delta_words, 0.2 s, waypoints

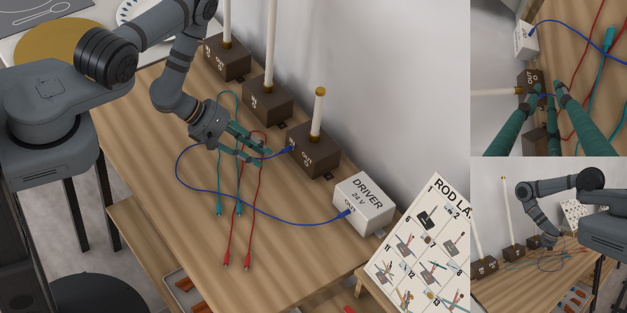R 81 1449 1232, 79 60 -12, -44 41 -80, 33. Base. Camera 1523, 1 76 65, 100 -1 0

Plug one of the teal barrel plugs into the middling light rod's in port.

R left 10 down 1 near 6 cw 9 B500500500
